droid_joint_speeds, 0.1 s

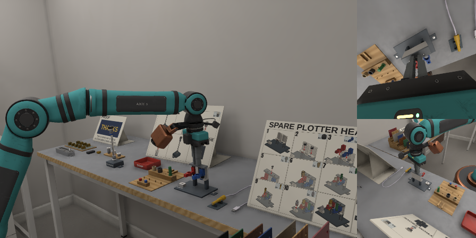R joints 10 21 75 0 83 168, 857 -146 113, 0 0 -100, 3 -100 0, 7. Camera 286 -1141 491, 45 88 -18, 88 -46 -8

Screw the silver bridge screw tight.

[0.00, 0.00, 0.00, 0.00, 0.00, 0.00, 0.73]
